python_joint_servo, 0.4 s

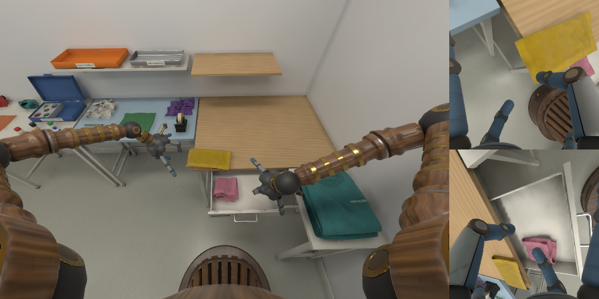R joints 48 91 -138 139 24 -66 -3, 480 -208 882, 40 2 -92, -41 90 -16, 53, tips 0 -36 179, 146 0 157, 0 37 179, -144 0 159. L joints 60 84 -121 93 -74 39 -55, 689 300 863, 15 -45 -88, 22 -85 47, 68, tips 0 44 179, 146 0 158, 0 -44 179, -146 0 158. Torso joints 419. Base. Head 0 52. Camera 112 1 1656, 61 0 -79, 0 -100 0
right.servo_j([0.836, 1.590, -2.417, 2.424, 0.424, -1.151, -0.051])
right.gripper.move(0.053)
right.move_thumb(0.000, -0.036, 0.179)
right.move_index(0.146, 0.000, 0.157)
right.move_middle(0.000, 0.037, 0.179)
right.move_ring(-0.144, 0.000, 0.159)
left.servo_j([1.042, 1.464, -2.106, 1.617, -1.288, 0.673, -0.953])
left.gripper.move(0.068)
left.move_thumb(0.000, 0.044, 0.179)
left.move_index(0.146, 0.000, 0.158)
left.move_middle(0.000, -0.044, 0.179)
left.move_ring(-0.146, 0.000, 0.158)
torso.move(0.419)
base.move(0.000, 0.000, 0.000)
head.move(-0.001, 0.909)

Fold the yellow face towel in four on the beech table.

right.servo_j([0.856, 1.590, -2.430, 2.429, 0.420, -1.140, -0.288])
right.gripper.move(0.055)
right.move_thumb(0.000, -0.037, 0.179)
right.move_ring(-0.146, 0.000, 0.158)
left.servo_j([1.029, 1.323, -1.978, 1.394, -1.072, 0.924, -1.295])
left.gripper.move(0.071)
left.move_thumb(0.000, 0.046, 0.179)
left.move_index(0.146, 0.000, 0.157)
left.move_middle(0.000, -0.046, 0.179)
left.move_ring(-0.146, 0.000, 0.157)
torso.move(0.418)
head.move(0.000, 0.909)
